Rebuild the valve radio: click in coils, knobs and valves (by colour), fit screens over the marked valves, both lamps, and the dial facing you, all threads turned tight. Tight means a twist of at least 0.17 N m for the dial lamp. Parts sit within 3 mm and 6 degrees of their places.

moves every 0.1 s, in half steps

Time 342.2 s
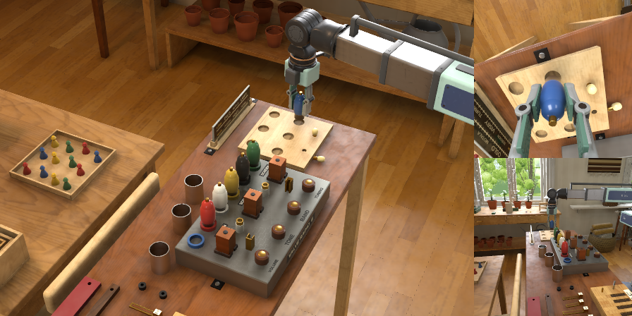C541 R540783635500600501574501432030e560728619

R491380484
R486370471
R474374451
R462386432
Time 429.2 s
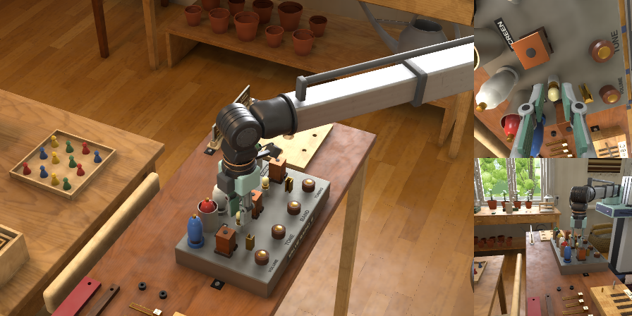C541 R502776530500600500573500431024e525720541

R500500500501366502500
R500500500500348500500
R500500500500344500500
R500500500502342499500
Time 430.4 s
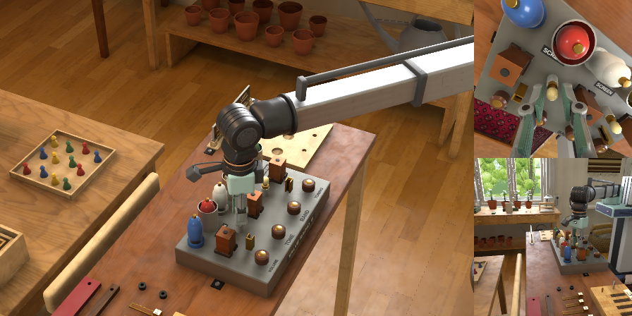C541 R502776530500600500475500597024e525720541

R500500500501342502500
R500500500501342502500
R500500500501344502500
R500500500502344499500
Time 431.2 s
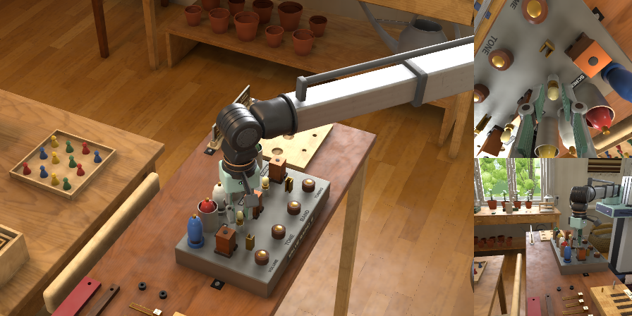C541 R502776530500600500407500464024e525720541

R500500500500436500500
hold
R500500500500488500500
R502500499500504500500
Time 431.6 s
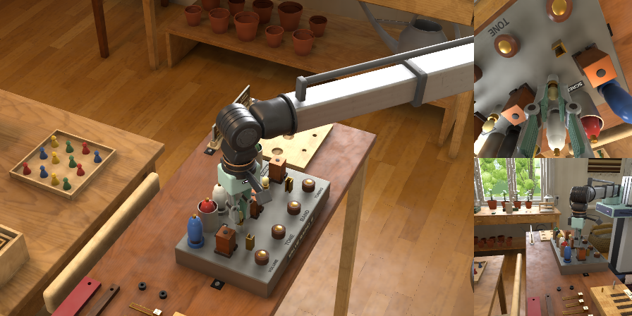C541 R502776530500600500416500445013e525720541

R502500499500546500500
R502500499500592500500
R500500500498628501500
R500500500498644501500
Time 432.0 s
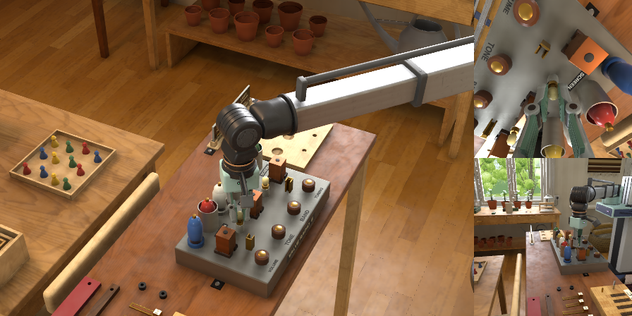C541 R502776530500600500400500490013e525720541

R500500500498648501500
R500500500500650500500
R500500500500650500500
R500500500500650500500
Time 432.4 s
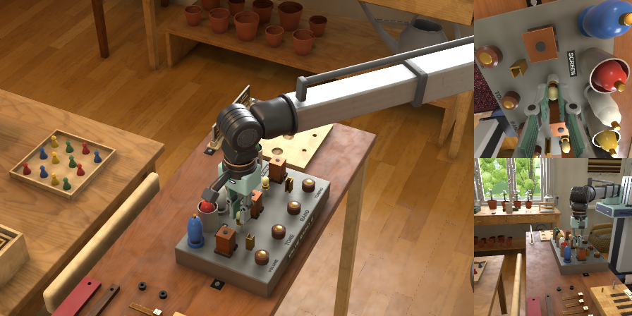C541 R502776530500600500426500567013e525720541

R498500501500650500500
R498500501500650500500
R498500501500650500500
R498500501500650500500
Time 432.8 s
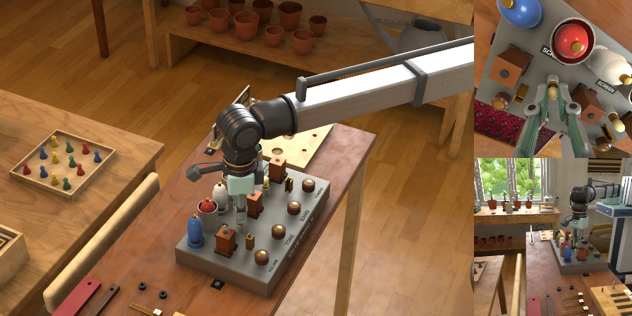C541 R502776530500600500500500600013e525720541

R498500501500650500500
R499500502500652500500
R499500502501652502500
R499500502501650502500
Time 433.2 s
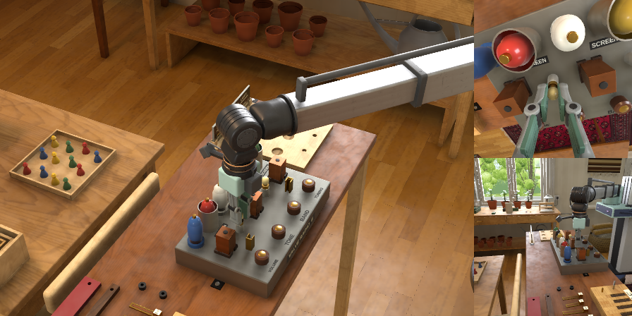C541 R502776530500600500574500567013e525720541

R499500502500650500500
R499500502500650500500
R499500502500650500500
R499500504500650500500
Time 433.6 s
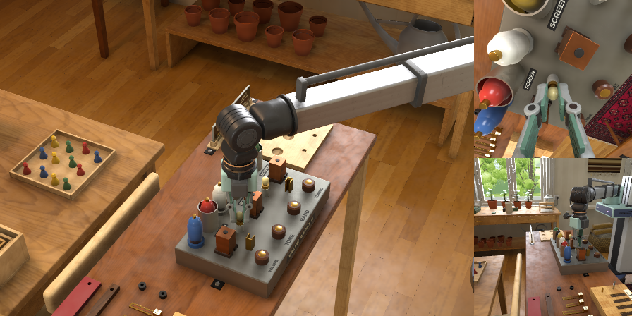C541 R502776530500600500599500490013e525720541

R501500504500650500500
R501500504500644500500
R501500504500604500500
R501500504500560500500
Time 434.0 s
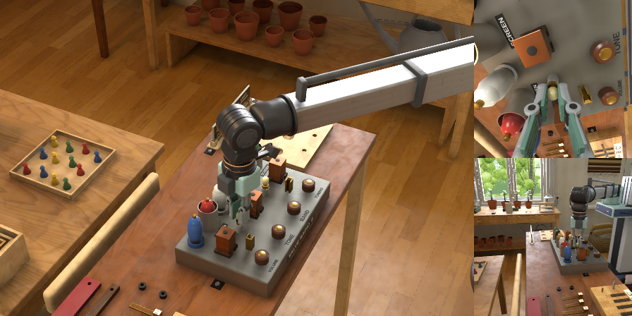C541 R502776530499600499568500427013e525720541

hold
hold
hold
hold
R501500502502498499511
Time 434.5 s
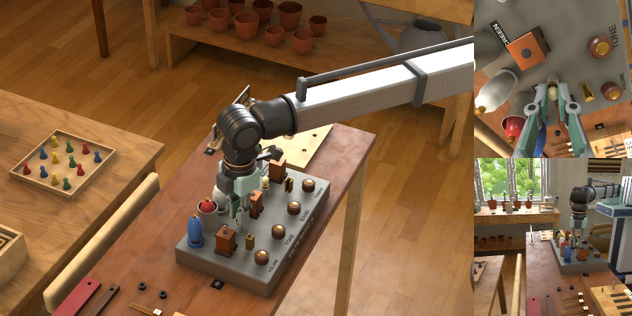C541 R502776530499600499563500423013e525720541

hold
hold
hold
hold
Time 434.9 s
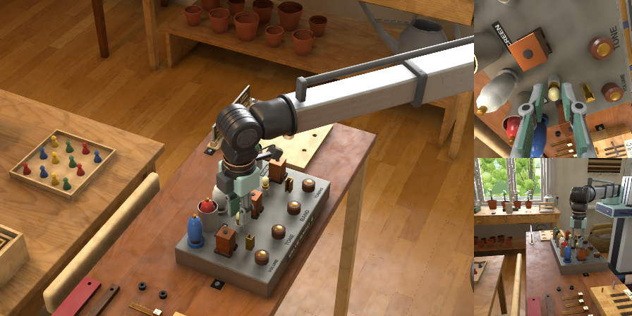C541 R502776530500600500564500423024e525720541

hold
R500500500500474500500
R500500500500428500500
R500500500500382500500
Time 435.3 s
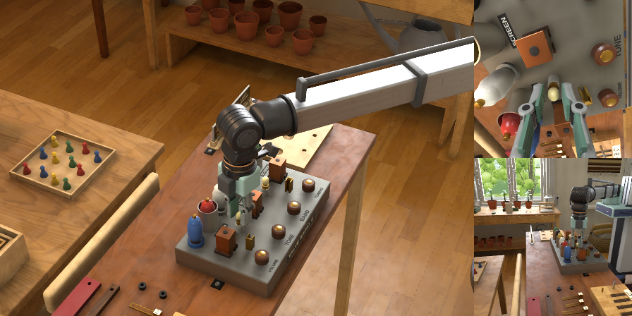C541 R502776530499600500578500438024e525720541

R500500500500354500500
R500500500500346500500
R500500500500344500500
R500500500500342500500
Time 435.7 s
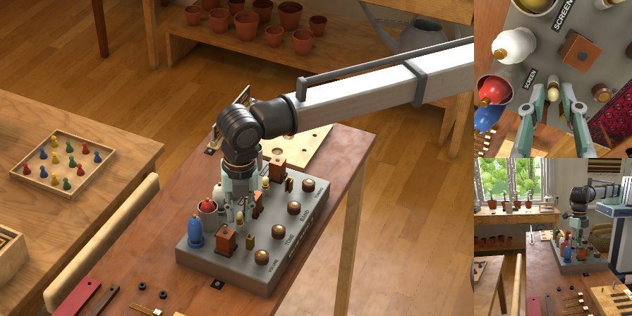C541 R502776530499600500598501517024e525720541

R500500500500342500500
R500500500500342500500
R500500500500342500500
R500500500500342500500
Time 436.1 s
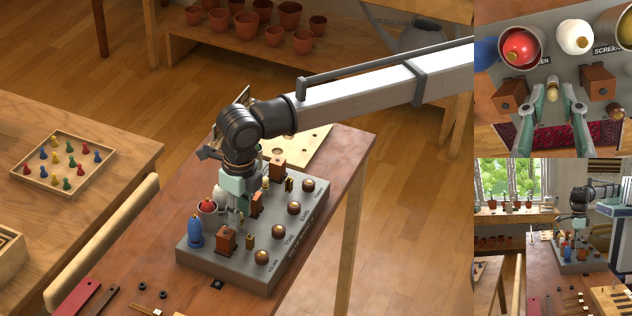C541 R502776530500600499549501587024e525720541

R500500500501342502500
R500500500501342502500
R500500500501342502500
R500500500502342499500
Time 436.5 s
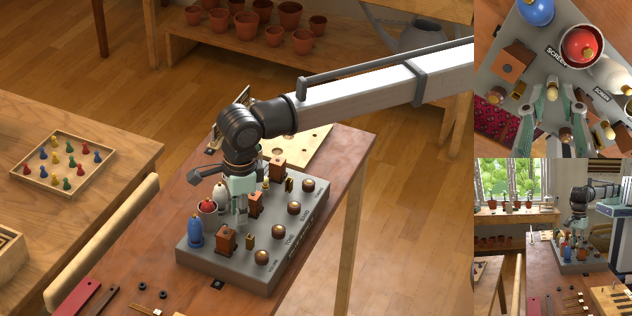C541 R502776530499600499464500593024e525720541

R500500500502342499500
R500500500502342499500
R500500500501342502500
R500500500501342502500
